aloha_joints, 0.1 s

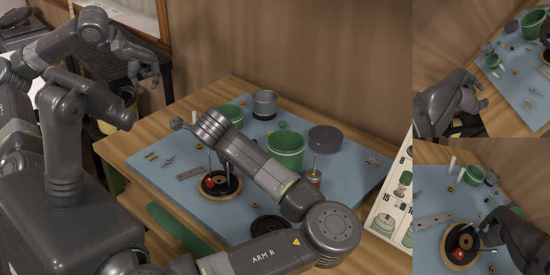R joints 103 25 -71 117 -116 94 -113, 471 -2 62, 1 0 -100, 94 35 1, 0, tips 12 46 121, 17 54 123, 7 45 63, -10 43 56, -22 42 51. L joints 148 70 -96 114 99 -86 34, 448 291 194, 0 0 -100, -98 21 0, 11, tips 15 -28 124, 15 -65 125, 6 -44 74, -10 -40 66, -22 -39 59. Torso joints 149. Base. Camera -84 -587 745, 52 62 -59, 74 -67 -6
[2.579, 1.214, -1.672, 1.985, 1.731, -1.502, 0.599, 0.12, 0.015, -0.028, 0.124, 0.015, -0.065, 0.125, 0.006, -0.044, 0.074, -0.010, -0.040, 0.066, -0.022, -0.039, 0.059, 1.801, 0.430, -1.235, 2.046, -2.027, 1.642, -1.975, 0.00, 0.012, 0.046, 0.121, 0.017, 0.054, 0.123, 0.007, 0.045, 0.063, -0.010, 0.043, 0.056, -0.022, 0.042, 0.051, 0.149, 0.000, 0.000, 0.000]

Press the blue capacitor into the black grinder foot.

[2.583, 1.217, -1.669, 1.987, 1.734, -1.506, 0.598, 0.11, 0.015, -0.028, 0.124, 0.015, -0.066, 0.125, 0.006, -0.044, 0.075, -0.010, -0.040, 0.066, -0.021, -0.039, 0.059, 1.793, 0.425, -1.245, 2.056, -2.030, 1.639, -1.967, 0.00, 0.019, 0.068, 0.108, 0.023, 0.027, 0.108, 0.007, 0.045, 0.063, -0.010, 0.043, 0.056, -0.022, 0.042, 0.051, 0.148, 0.000, 0.000, 0.000]
